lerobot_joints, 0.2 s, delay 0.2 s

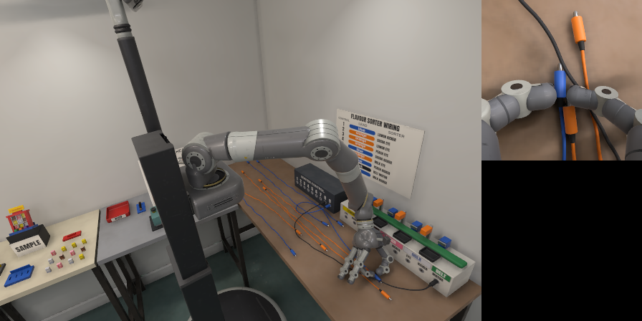R joints 45 79 25 83 110 -69 67, 493 -399 13, -26 -53 -81, -96 25 14, 9, tips 0 -18 158, 30 124 157, 0 15 159, -30 125 157. Torso joints 944. Base. Camera -148 -779 882, 36 82 -45, 88 -46 -14
{"j1.pos": 44.8, "j2.pos": 79.3, "j3.pos": 24.5, "j4.pos": 83.4, "j5.pos": 110.2, "j6.pos": -68.7, "j7.pos": 67.1, "grip.pos": 6, "thumb_x.pos": 0.0, "thumb_y.pos": -17.6, "thumb_z.pos": 157.5, "index_x.pos": 30.3, "index_y.pos": 124.4, "index_z.pos": 157.0, "middle_x.pos": 0.0, "middle_y.pos": 15.2, "middle_z.pos": 159.5, "ring_x.pos": -30.3, "ring_y.pos": 124.6, "ring_z.pos": 157.1, "t1.pos": 943.8, "forward.pos": 0.0, "left.pos": 0.0, "turn_left.pos": 0.0}

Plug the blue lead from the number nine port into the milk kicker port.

{"j1.pos": 42.5, "j2.pos": 79.7, "j3.pos": 23.1, "j4.pos": 84.8, "j5.pos": 103.4, "j6.pos": -68.4, "j7.pos": 68.7, "grip.pos": 2, "thumb_x.pos": 0.0, "thumb_y.pos": -14.9, "thumb_z.pos": 155.8, "index_x.pos": 30.3, "index_y.pos": 121.6, "index_z.pos": 159.5, "middle_x.pos": 0.0, "middle_y.pos": 10.2, "middle_z.pos": 157.4, "ring_x.pos": -30.3, "ring_y.pos": 121.3, "ring_z.pos": 160.2, "t1.pos": 944.7, "forward.pos": 0.0, "left.pos": 0.0, "turn_left.pos": 0.0}
